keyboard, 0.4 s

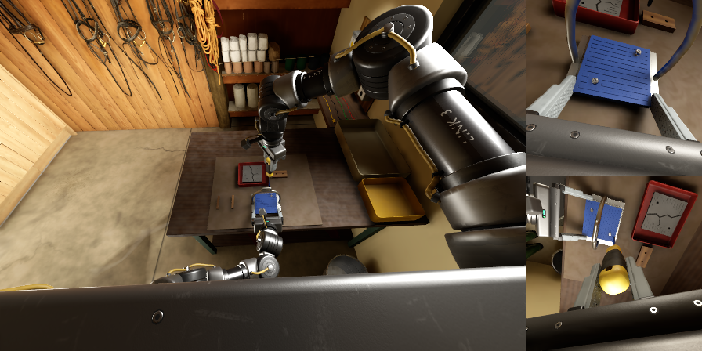R 26 547 429, 0 100 1, -50 -1 87, 32. L 15 784 336, -3 57 82, 100 -1 5, 101. Base. Head -2 55. Camera 818, 0 82 57, 100 0 0

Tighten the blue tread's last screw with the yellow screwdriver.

R> d11 f44 s8 q25 x32 L> x10
